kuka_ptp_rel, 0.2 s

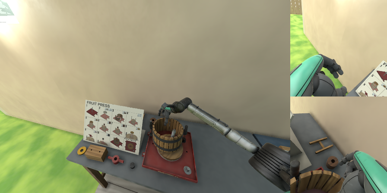R joints 39 40 -47 90 53 -58 26, 538 -152 161, -13 22 -97, 97 23 -8, 55, tips 15 -1 124, 15 94 125, 6 44 74, -10 40 66, -21 39 60. L joints 93 143 -102 125 106 -28 36, 286 523 350, 58 -49 -65, -64 -77 1, 28, tips 15 -25 124, 24 -68 126, 6 -68 125, -10 -40 66, -22 -39 59. Torso joints 400. Base. Camera 93 -6 675, 81 -5 -58, -6 -100 0

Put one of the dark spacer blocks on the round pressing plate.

R: PTP_REL {A1 -0.15, A2 0.13, A3 -0.11, A4 0.55, A5 -0.72, A6 -0.06, A7 0.45}
R: GRIP(54.5)
L: GRIP(28.1)
